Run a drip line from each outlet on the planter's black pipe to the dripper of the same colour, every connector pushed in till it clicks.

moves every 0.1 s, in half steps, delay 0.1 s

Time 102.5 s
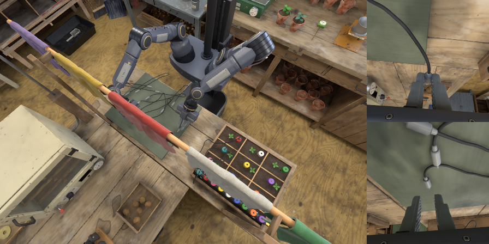C567 R420734348547577456568500573020e433656433 L480716329461576448581501441011e566631386

R499498504 L497500503
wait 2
L499498503
hold
R501500502
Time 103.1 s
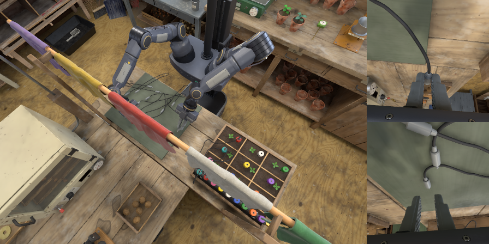C567 R420734348547577456568500573020e433656433 L480716329461576448581501441011e565631386

R507510495
R513522489500502500500 L501498504
R520532484
R522536484500502500500
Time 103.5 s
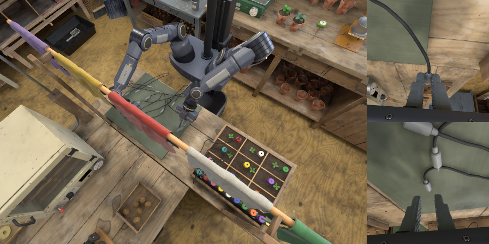C567 R422738346546577456569500573020e433659431 L480716330461576448581501441011e565631386

R519534487
R512526492
R507520495
R504516499
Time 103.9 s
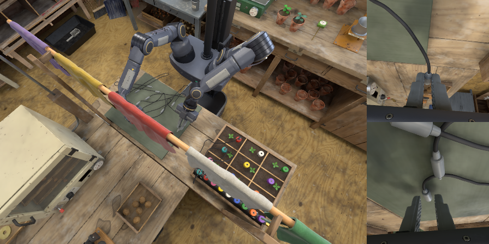C567 R425744343546577456569500572020e434662428 L480716330461576448581501441011e565631386

R501510502
R501504502
hold
R501498502500500500480
hold
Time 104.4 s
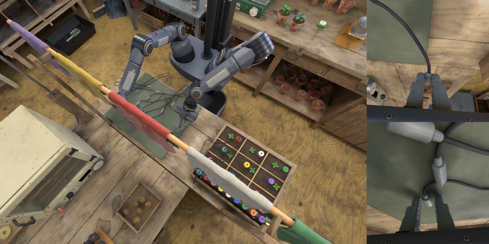C567 R425746343546577456569500572020e434663428 L480716330461576448581501441011e565631386

hold
hold
hold
hold
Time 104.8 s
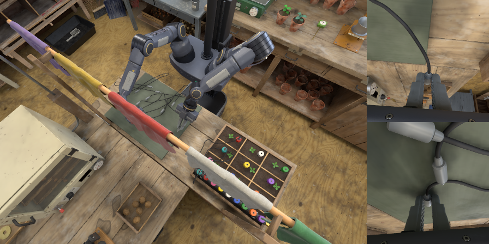C567 R425746343546577456569500572011e434663428 L480716330461576448581501441011e565631386

R504478501499502498500
R507454502497504499500e503472514
R503428514498508501500e508448529
R492418532500514500500e510432541
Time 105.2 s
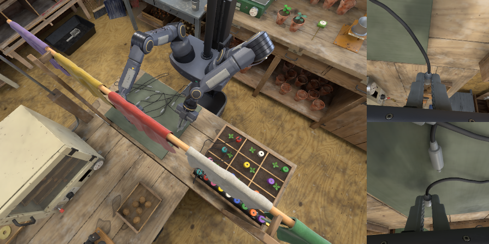C567 R425740343546576454571500571011e435660429 L480716330461576448581501441011e565631386

R481414547500520500500e512424553
R469422557500524500500
R452444563502526499500
R436468565502528499500
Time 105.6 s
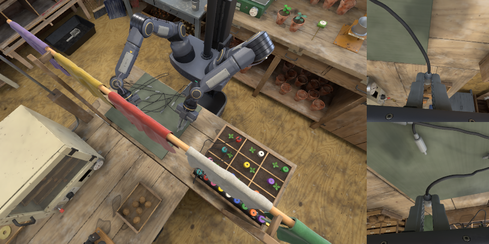C567 R421723353538576448581500559011e437644440 L480716330461576448581501441011e565631386

R425496563500530500500
R421520558500532500500
R423542546500528500500
R429558538500526500500
